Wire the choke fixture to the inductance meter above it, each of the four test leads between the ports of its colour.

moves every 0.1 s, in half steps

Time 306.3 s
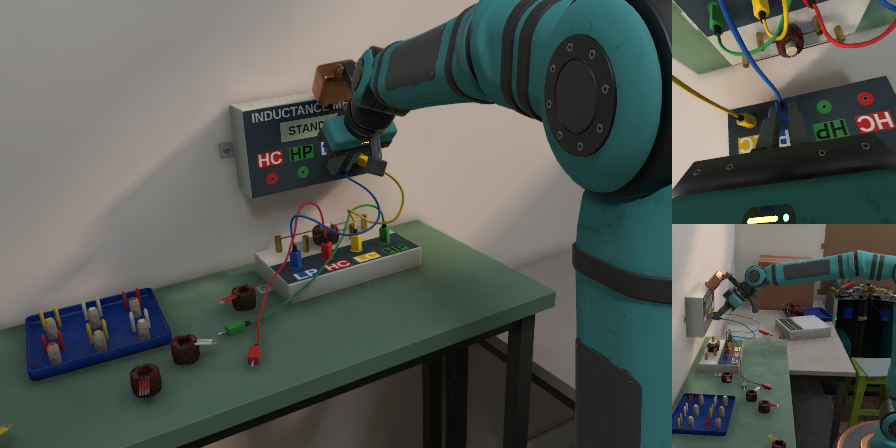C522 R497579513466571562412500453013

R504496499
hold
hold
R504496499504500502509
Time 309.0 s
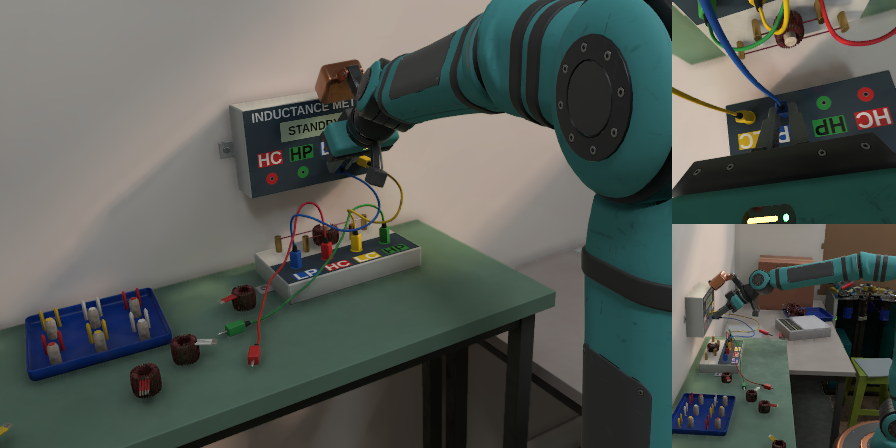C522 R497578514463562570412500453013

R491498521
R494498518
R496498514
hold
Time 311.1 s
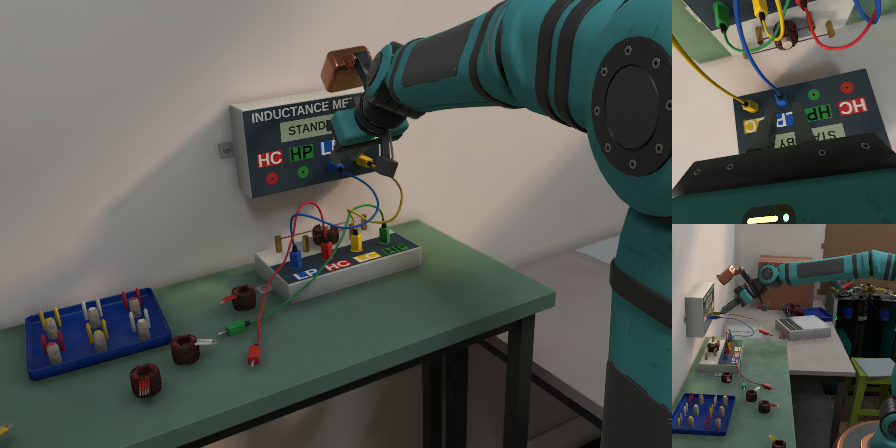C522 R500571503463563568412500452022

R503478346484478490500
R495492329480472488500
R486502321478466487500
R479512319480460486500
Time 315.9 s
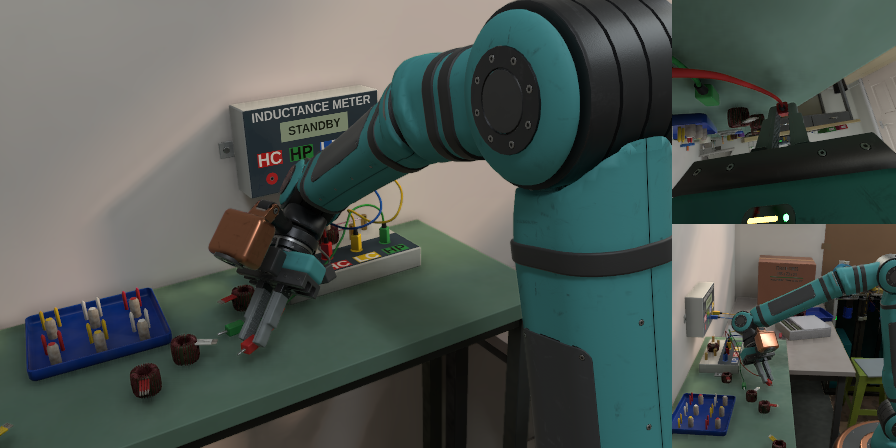C522 R466613434459565436584500446013

R505458503501594502500
R504466505501608502500
R505468506501614502500
R508462509502616499500
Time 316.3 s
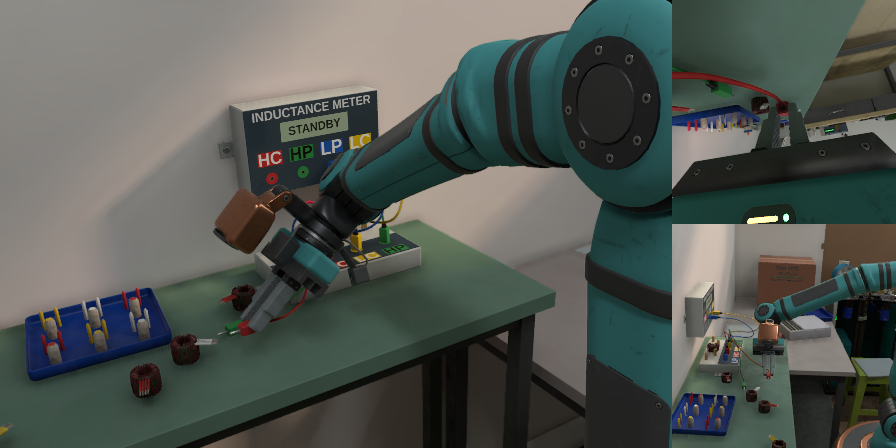C522 R466607435432566466544500410013

R513452512502616499500
R522430520502610496500
R532408525501604492500
R538390533499596490500
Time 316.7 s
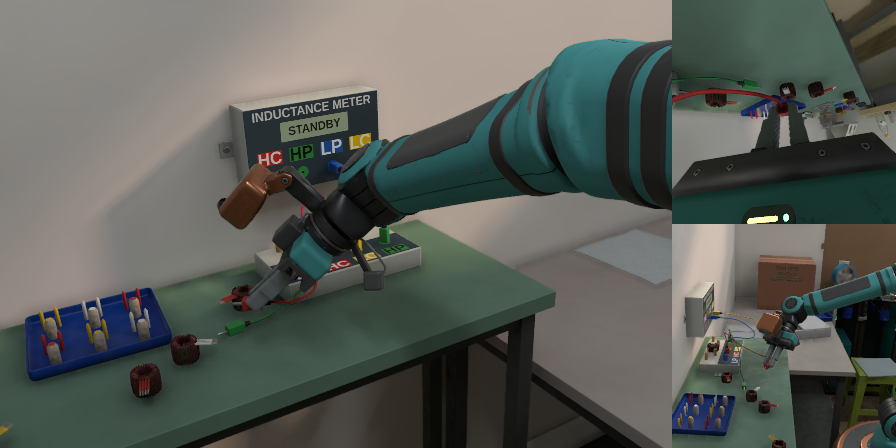C522 R468598437427568510486499401013

R541384539498588488500
R542382543498584488500
R544388568499582493500
R550400599503582497500
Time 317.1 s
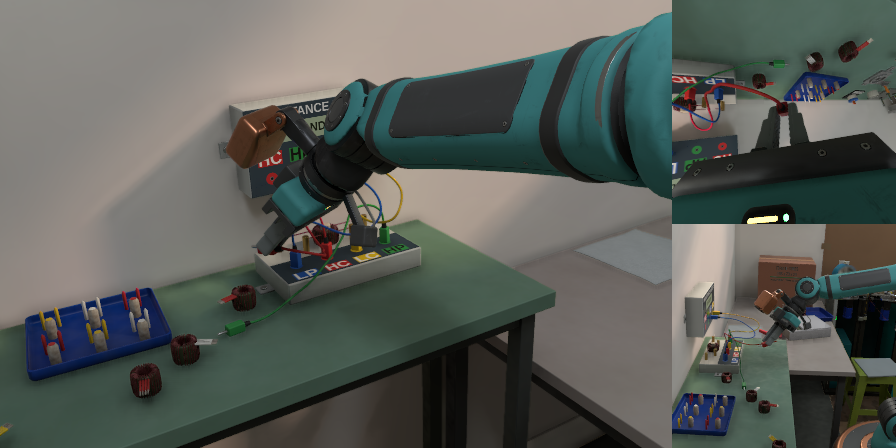C522 R475581444444573539442499418013

R548428635508576504500
R545460659513564510500
R530490666516548510500
R510512661515534508500
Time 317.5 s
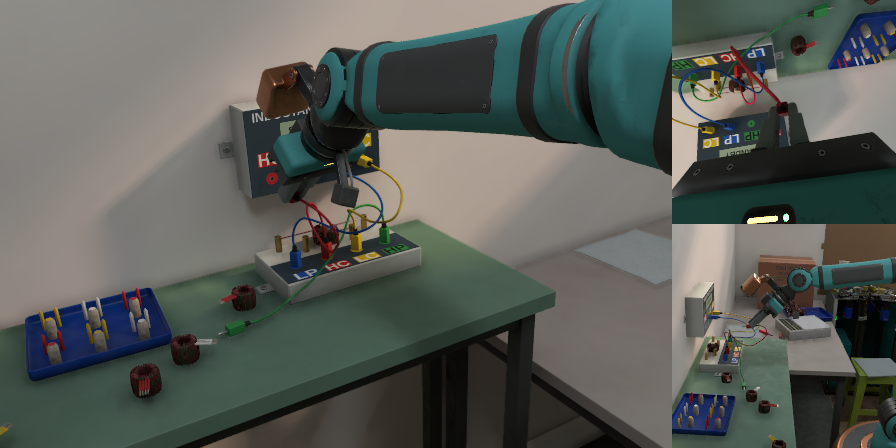C522 R481573466460569560417500444013

R489524648511522504500
R469532631
R461528609504506502500
R463522583
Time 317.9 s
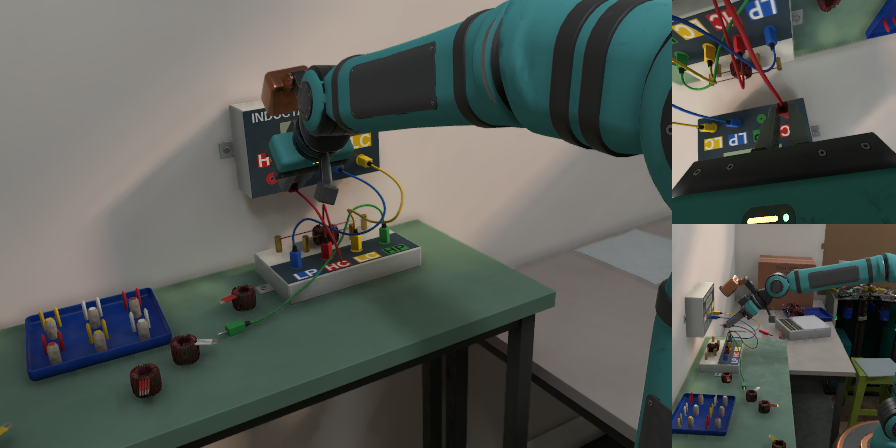C522 R478577488465566566412500453013

R475512555
hold
hold
hold
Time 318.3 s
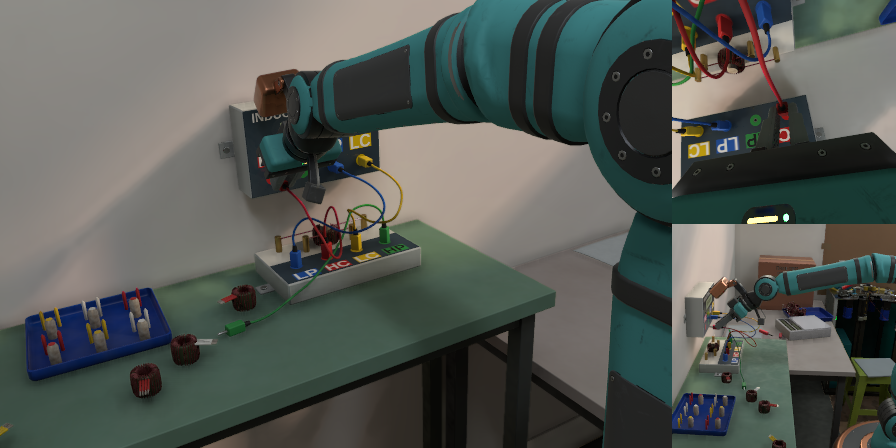C522 R475578495465565567412500453013

R501500502
hold
hold
R501498504
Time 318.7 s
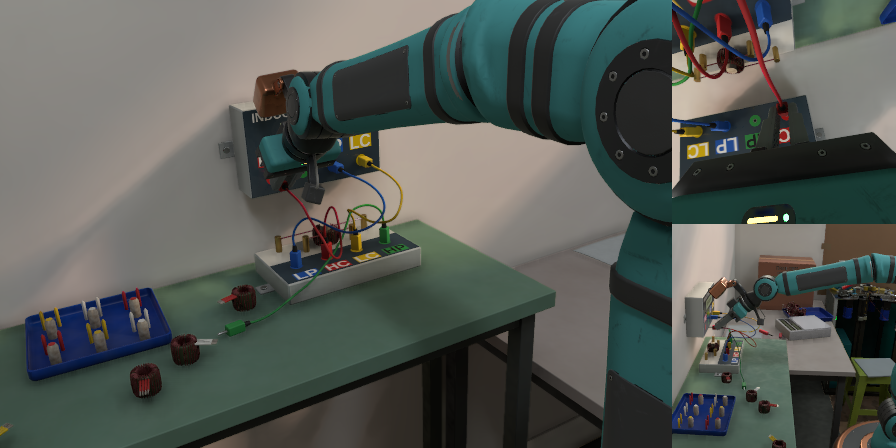C522 R474579495465565567412500453013

R498498513
R494498518
R493498519
R493498519
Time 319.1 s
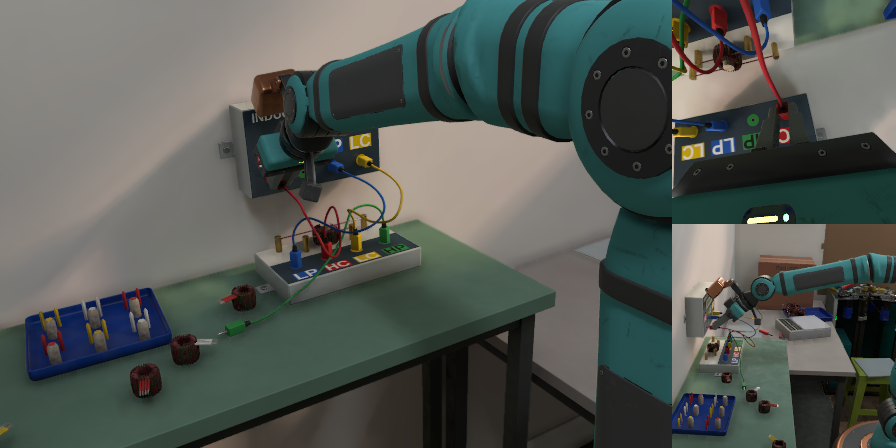C522 R473579497465565567412500453013

R491498523501500502500
R488502529503500503500
R486502533505500503500
R489502527
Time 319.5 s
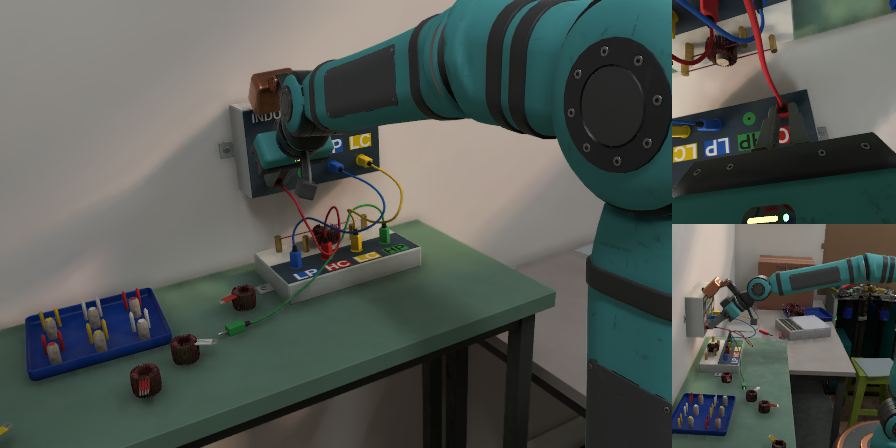C522 R472578500464565567412500453013

R491502523
hold
hold
R494500515
R498500510501500502500
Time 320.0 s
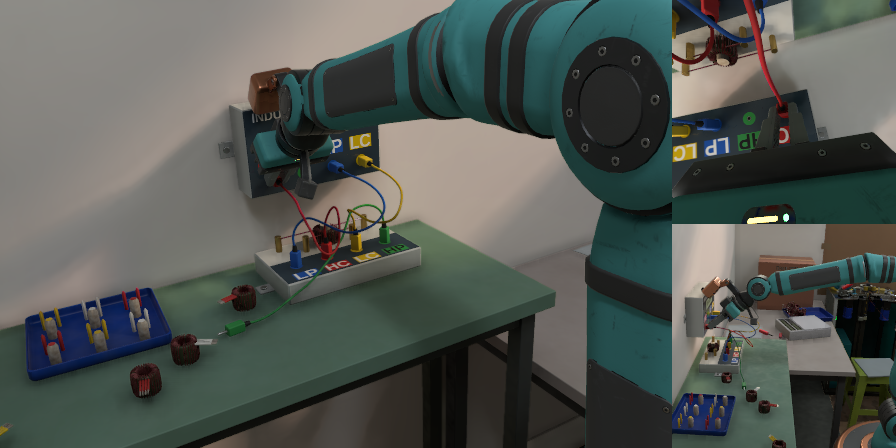C522 R472578500465565567412500453013

R501500502
R505500496500500500500
R505500496
hold
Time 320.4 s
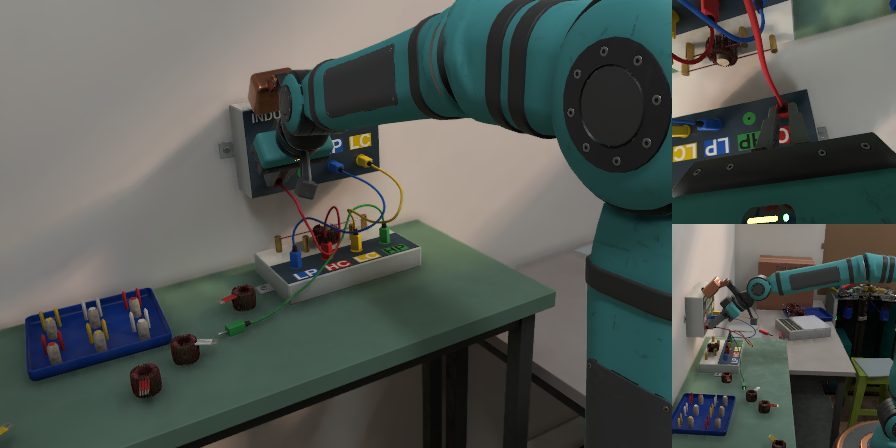C522 R472578500465565567412500453013

hold
hold
R503498497500500500500
hold
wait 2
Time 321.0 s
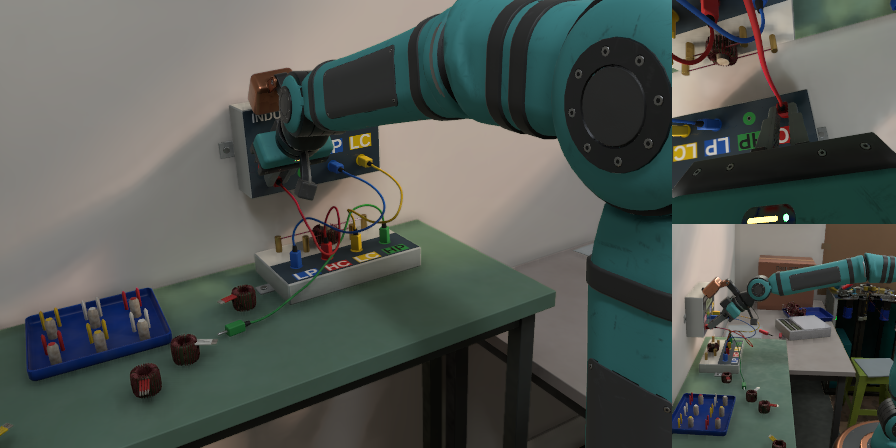C522 R472578500465565568412501453013

R504498499500500500510
R504498499500500500509
hold
hold
R506494495498500501500
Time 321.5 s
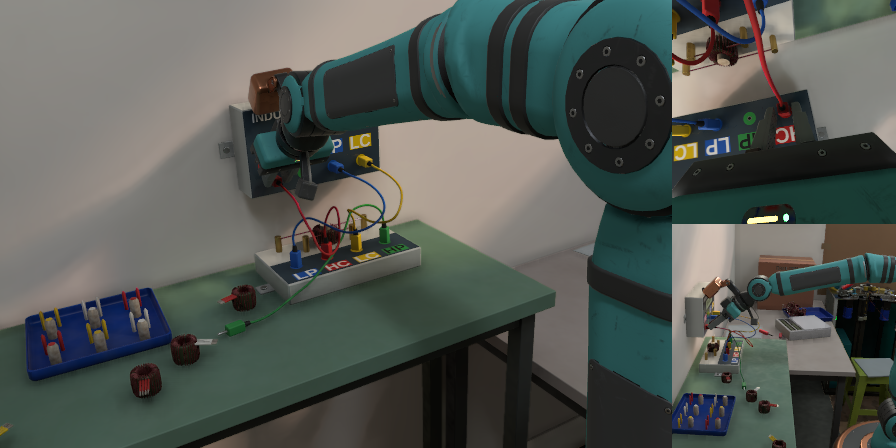C522 R472578500465565568412501453022

R513484481497500500500
R520472462
R531458437497498500500
R536454412496494498500
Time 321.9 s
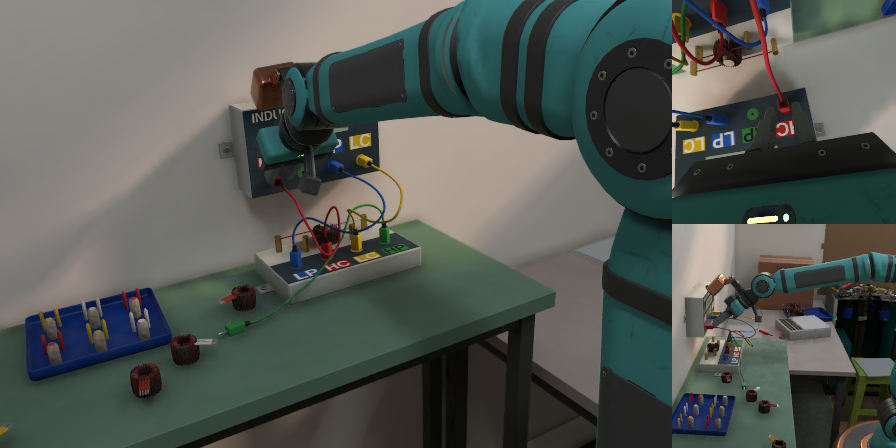C522 R474575495465565567412500453022

R537460380490484495500
R533476352484476490500
R529490332480468488500
R519506324480460486508
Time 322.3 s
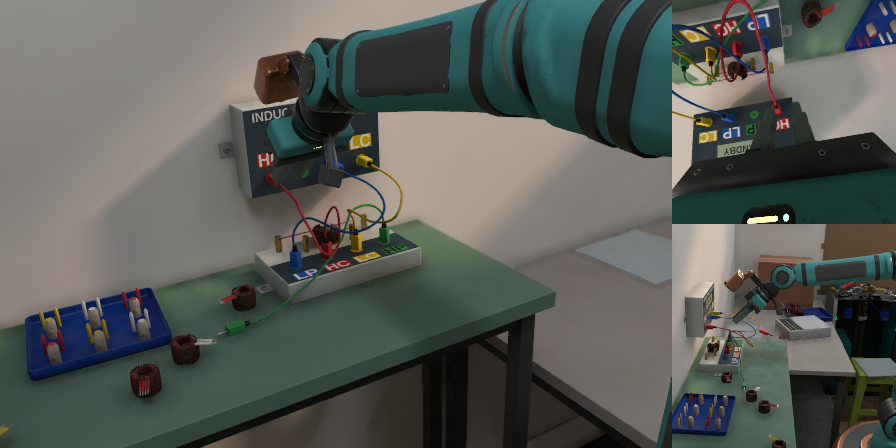C522 R479570474461571559417501444022

R505524323484452487500
R484548338488440492500
R456578373497430500500
R432602413503420510500
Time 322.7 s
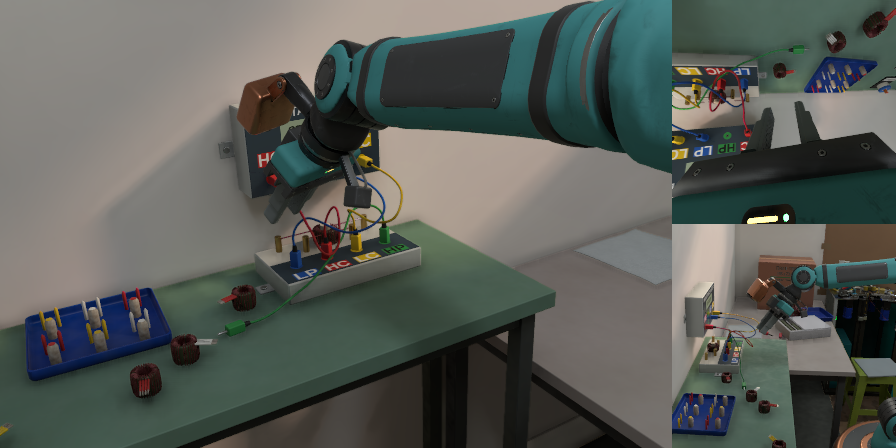C522 R477576449451577541437501422030

R418614459507418518500
R416618490507416520500
R421614522505418522500
R432610544501418520500
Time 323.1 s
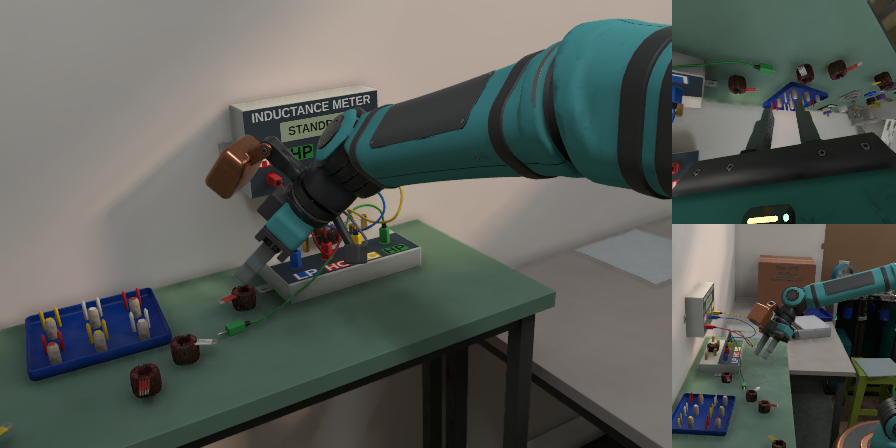C522 R464595444431571517477500403030

R446600554500424516500
R460582549499436511500
R476558536499454508500
hold
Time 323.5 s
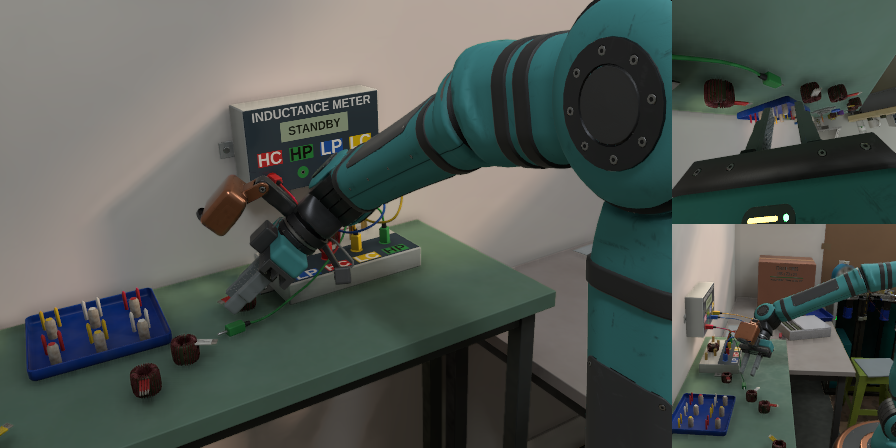C522 R457609452425566490514500401030

hold
hold
R501500502
hold
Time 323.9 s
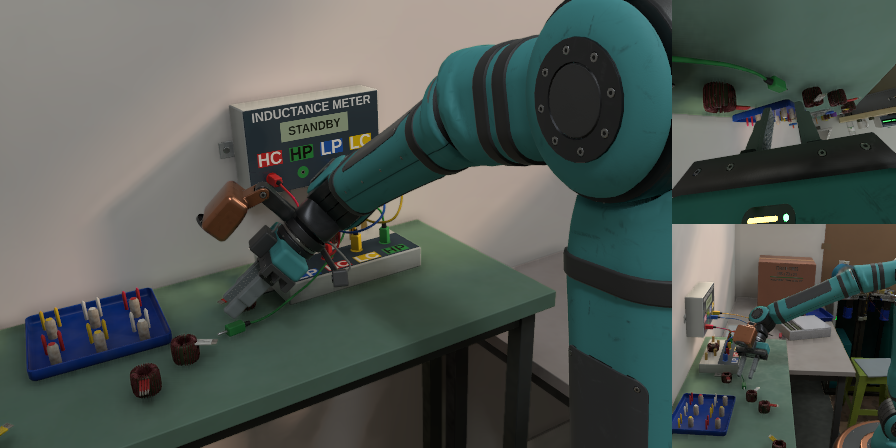C522 R456610453425565486519500402030

hold
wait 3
R501498502
hold
hold
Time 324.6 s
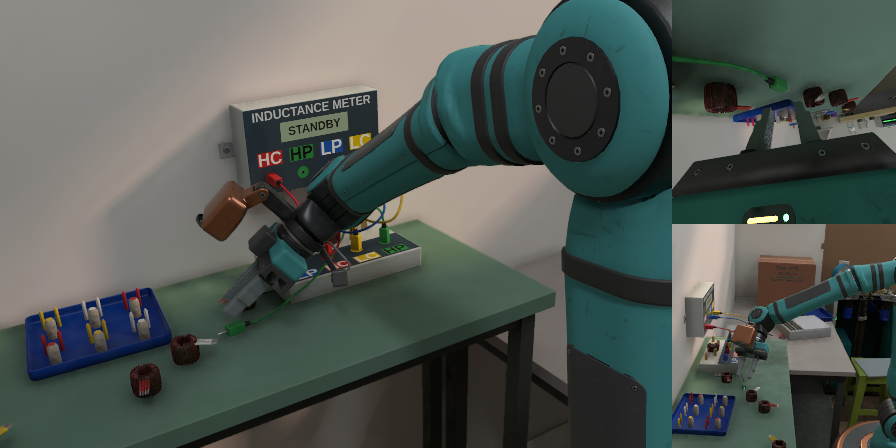C522 R456611453425565486518500402030

hold
R504510499500498500500
R504520499500496500500
R504532499
R504538499500496500500
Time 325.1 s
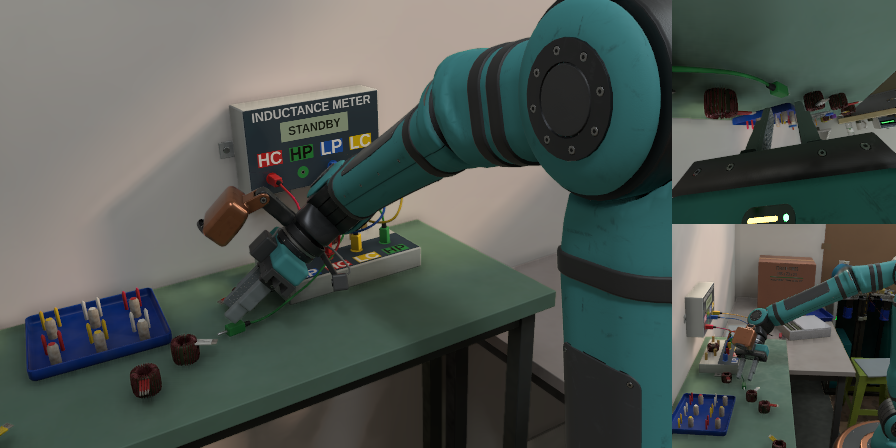C522 R456613453425565485520500402030

R504536499
R504530499
R503520500
hold
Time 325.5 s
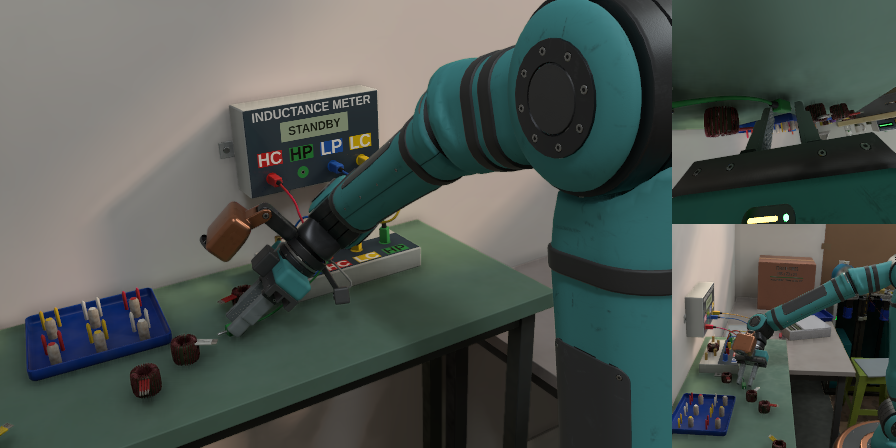C522 R456618453426565484521500402030

hold
hold
R502498499500500500470
hold
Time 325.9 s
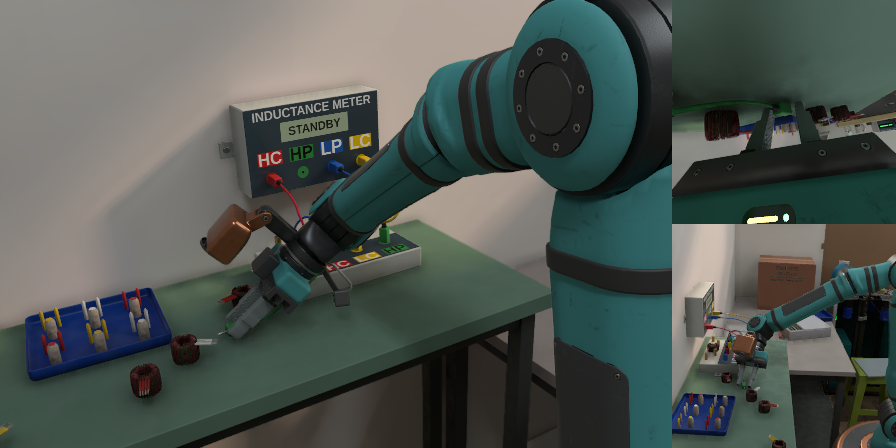C522 R456619453426565484521500402026

hold
R503498500
hold
hold
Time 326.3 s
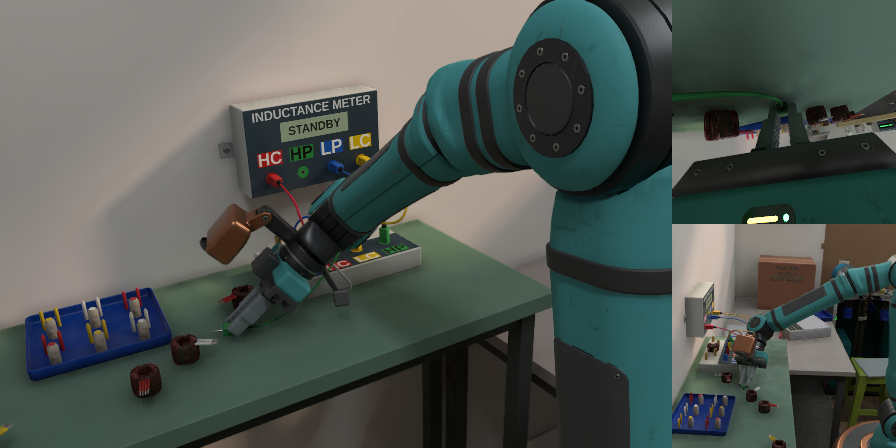C522 R456619453426565484521500402013

hold
hold
hold
R509486495500510500500
R518472487500524500500
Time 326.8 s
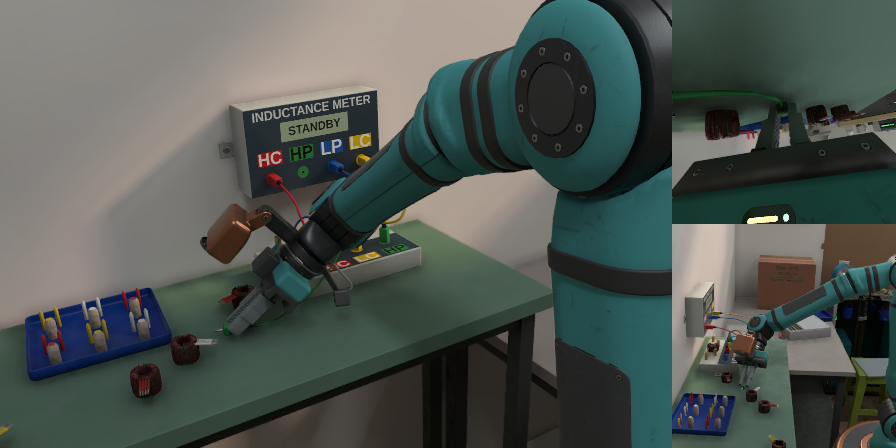C522 R456619453425565486519500402013

R540450476500548500500
R564430467502568499500
R593418464502584499500
R615410469500590497500
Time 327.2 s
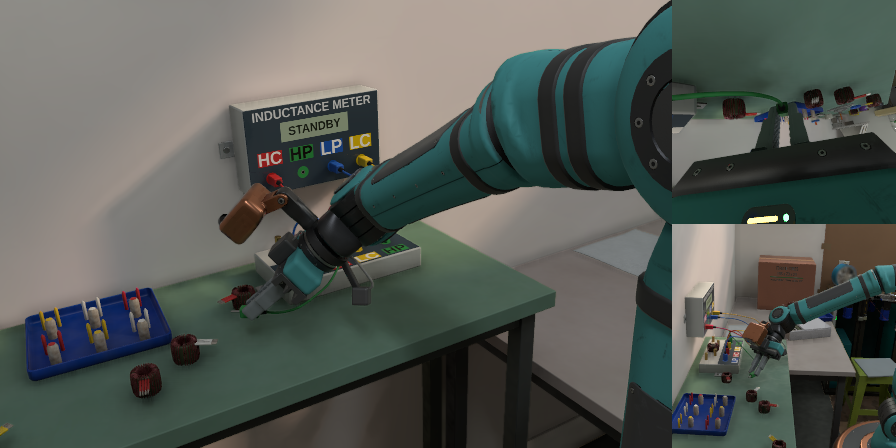C522 R466608448426566512483500401013

R622396486500588494500
R617378509497580490500
R605362532494574487500
R597354549494568487500
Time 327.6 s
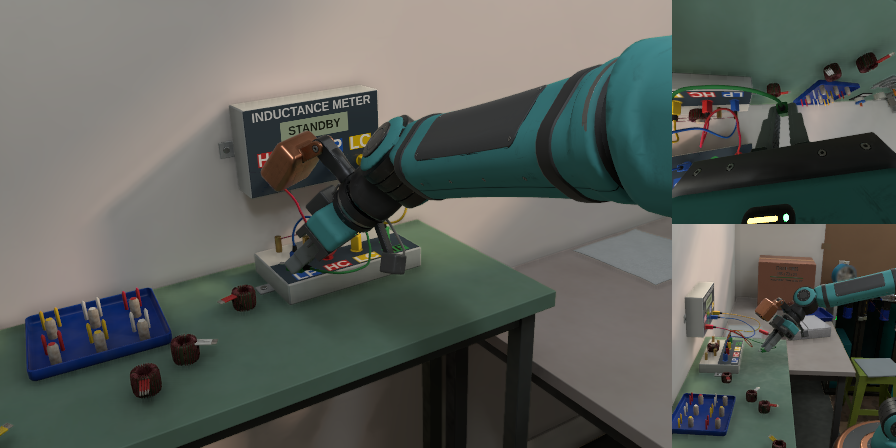C522 R484590449441570540443499418013

R587366578495566491500
R577386607500564497500
R558424637505556503500
R538462657514548507500
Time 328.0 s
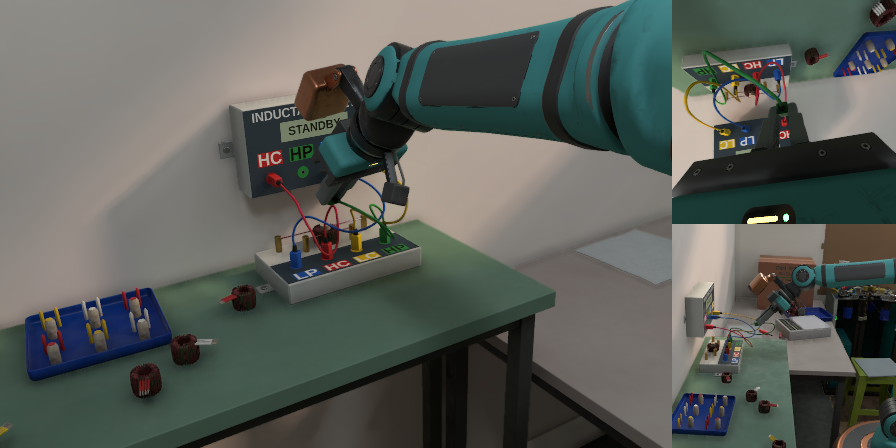C522 R495573465458571556420499440013

R512494660515536508500
R491514654514526507500
R473524638510516505500
R460530623
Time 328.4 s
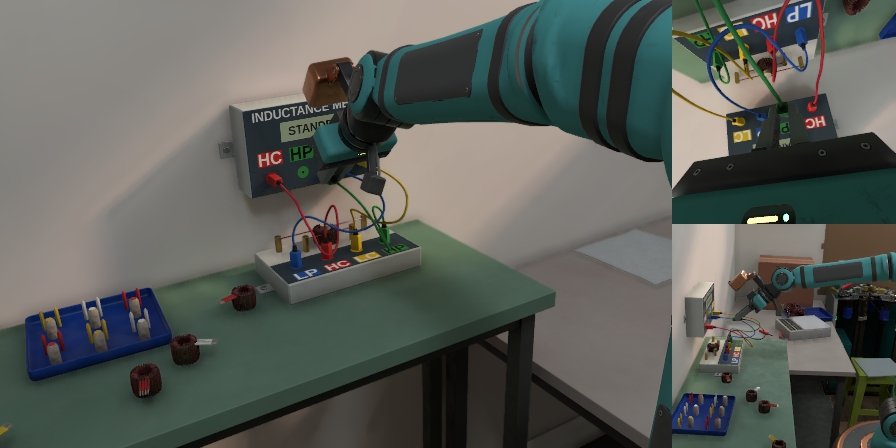C522 R493575489464566566412500452013

R459528597
R467520575
R479510546
R489502525
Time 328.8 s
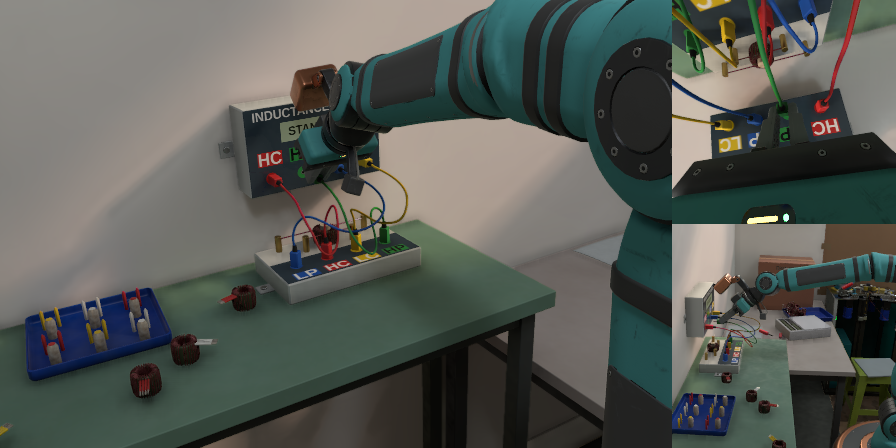C522 R488578501464565567412500453013

hold
hold
hold
R499500508
R494500515
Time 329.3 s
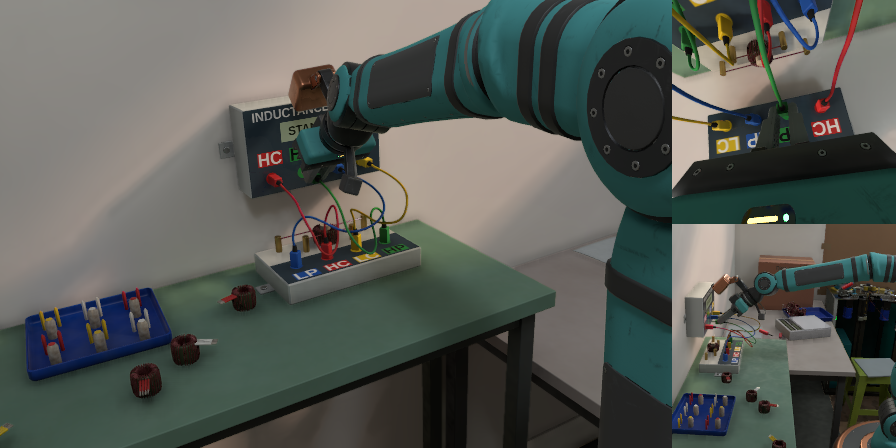C522 R487578501464565567412500453013

R493500519
R493498519
R491500521503500500500
R488500526504500502500
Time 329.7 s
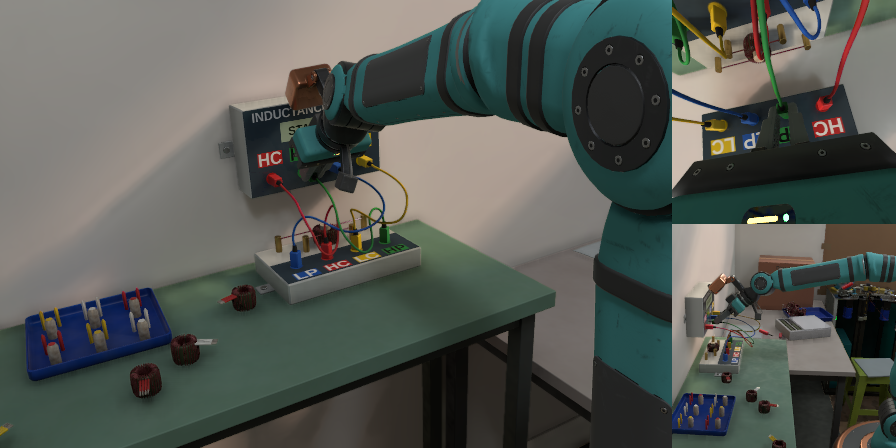C522 R486579504464565567412500453013

R486500530
R487500532505500503500
R491500523
R493500519
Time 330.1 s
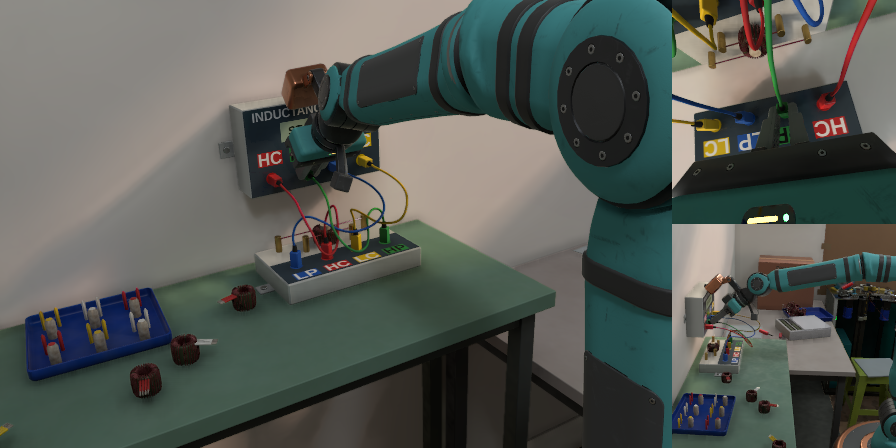C522 R484579507464565567412500453013

hold
hold
hold
R501500507504500502500
R506498498500500500500
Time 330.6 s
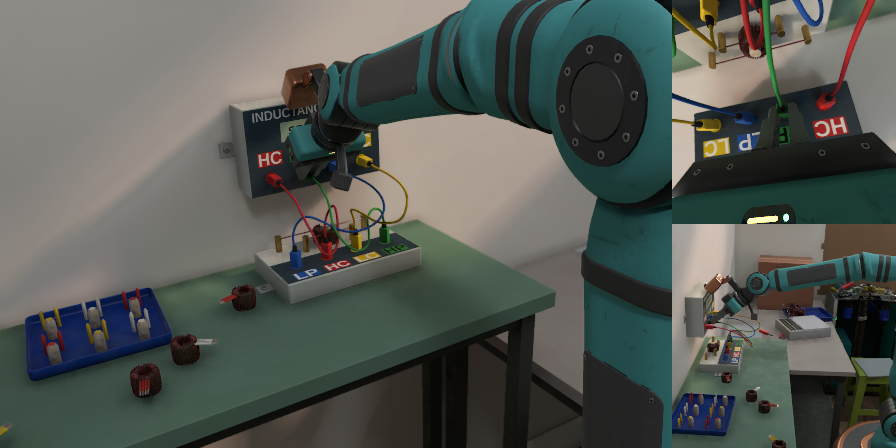C522 R484579507464565567412500453013

R506498495
hold
hold
hold
R505498496500500500510
